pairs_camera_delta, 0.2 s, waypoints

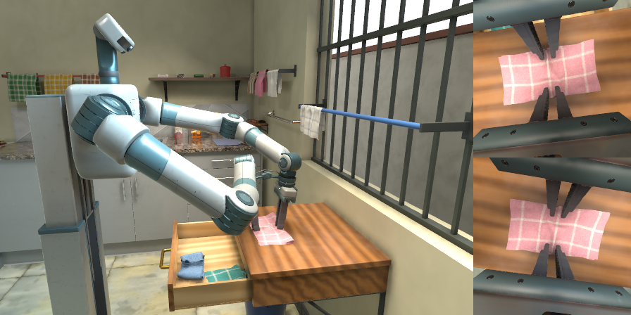R 75 272 1192, 18 95 26, 16 23 -96, 16. L 170 268 1205, -12 97 21, -16 -22 96, 17. Base. Camera 1372, -1 -97 -23

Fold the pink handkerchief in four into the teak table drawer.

R: position x=+0 y=+3 z=+0 rotation rx=-0.5 ry=+0.0 rz=+0.0 grip=-5 | L: position x=-1 y=+3 z=+1 rotation rx=-0.1 ry=-0.1 rz=+0.6 grip=-6 | base forward=+0 left=+0 turn_left=+0.0
